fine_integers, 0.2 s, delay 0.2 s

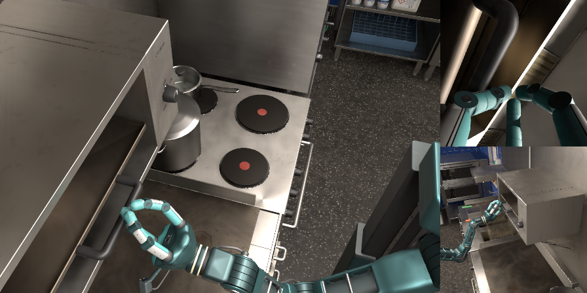R 233 -603 1536, 0 -64 77, 0 77 64, 7, tips 0 -12 152, 10 6 152, -10 6 152. Camera 554 -345 2187, -61 -18 -77, -29 96 0
23317,-60265,153645,6925,-29,-45,735,0,-1201,15247,1035,597,15210,-1037,599,15211

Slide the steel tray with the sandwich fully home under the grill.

23255,-61679,153510,6961,-24,-42,1010,0,-1659,15381,1045,645,15225,-1046,646,15225
